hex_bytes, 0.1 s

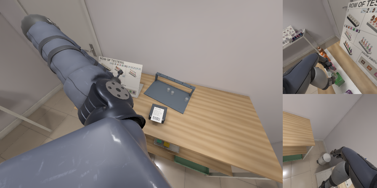R 468 199 -326, 0 100 0, 89 0 46, 96, tips 15 -12 123, 21 106 124, 4 106 125, -13 107 122, -28 104 102. L -233 565 474, 6 98 18, 93 2 -37, 19, tips 15 -29 124, 24 -62 125, 6 -64 125, -10 -42 56, -22 -42 51. Base. Head 63 51. Camera 725, 0 77 63, 100 0 0

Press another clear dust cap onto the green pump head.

8008008008008008000008008008008008008008008008008008008008008008007FD80184F800800800F33800800800800800800800800800800800800800800800800800800800800
